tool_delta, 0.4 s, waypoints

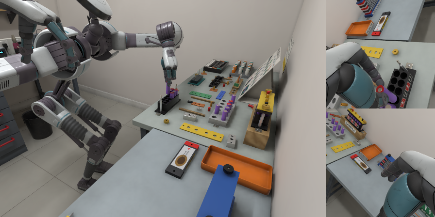R -300 136 498, 1 100 0, 98 -1 -19, 119, tips 21 -14 152, 30 130 154, 6 130 155. L 35 355 926, 0 99 12, -32 -11 94, 5, tips 21 -40 153, 24 -75 155, 9 -56 78. Base. Camera 1296, 1 49 87, 100 -2 0

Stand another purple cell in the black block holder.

R501500500t500500500 L500499513500500500495t501487497i502513496m500500500 B500500500
